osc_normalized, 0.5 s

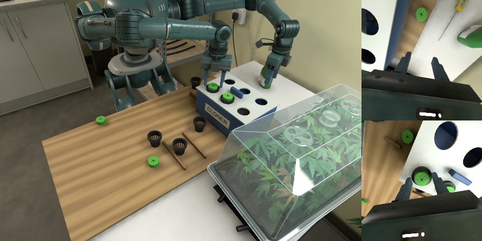R 427 121 170, 1 -1 -100, 69 72 0, 52. L 517 359 164, -2 1 -100, -28 96 2, 53. Base. Camera 1003 -400 681, -61 39 -68, 53 85 1

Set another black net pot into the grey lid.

[0.003, -0.013, 0.025, 0.000, 0.000, 0.000, 0.06, 0.000, 0.000, 0.000, 0.000, 0.000, 0.000, -0.25, 0.000, 0.000, 0.000]
